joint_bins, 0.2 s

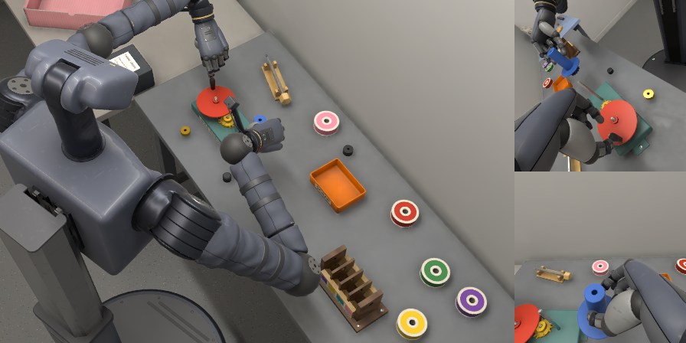R joints 29 32 -55 125 1 -81 111, 504 -62 189, 35 54 -77, 83 -55 -1, 16, tips 15 25 124, 15 68 125, 6 45 63, -10 43 55, -22 42 50. L joints 64 21 -53 43 91 -99 -103, 596 189 148, 0 0 -100, 50 87 0, 16, tips 15 -25 125, 15 -68 126, 7 -43 74, -10 -40 66, -21 -39 60. Torso joints 816. Base. Camera -386 -749 1732, 43 33 -84, 62 -79 0

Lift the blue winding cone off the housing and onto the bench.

111 149 130 127 125 153 135 1 128 128 128 128 128 128 128 128 128 128 128 128 128 128 128 128 128 128 129 128 128 129 42 128 128 128 128 128 128 128 128 128 128 128 128 128 128 128 126 128 128 128
